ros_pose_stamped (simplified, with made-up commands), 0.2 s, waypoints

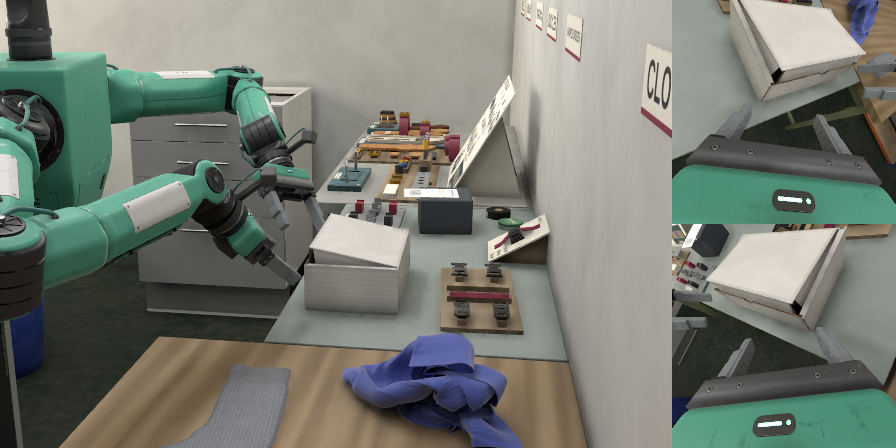R 479 -209 82, 57 46 -68, 39 -88 -27, 92. L 517 14 77, 36 -64 -68, -69 -67 27, 92. Base. Camera 512 -1534 513, 4 96 -27, 100 -4 0
right_pose: {position: {x: 0.4787, y: -0.2088, z: 0.0817}, orientation: {x: -0.906, y: -0.136, z: -0.347, w: 0.202}}
right_gripper: {position: 0.0919}
left_pose: {position: {x: 0.5173, y: 0.0141, z: 0.0773}, orientation: {x: 0.863, y: -0.305, z: 0.303, w: 0.266}}
left_gripper: {position: 0.0919}
base: {forward: 0.0000, left: 0.0000, turn_left: 0.000}

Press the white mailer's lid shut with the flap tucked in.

right_pose: {position: {x: 0.4838, y: -0.2013, z: 0.0700}, orientation: {x: -0.908, y: -0.041, z: -0.363, w: 0.204}}
left_pose: {position: {x: 0.5254, y: -0.0015, z: 0.0707}, orientation: {x: 0.884, y: -0.214, z: 0.313, w: 0.272}}
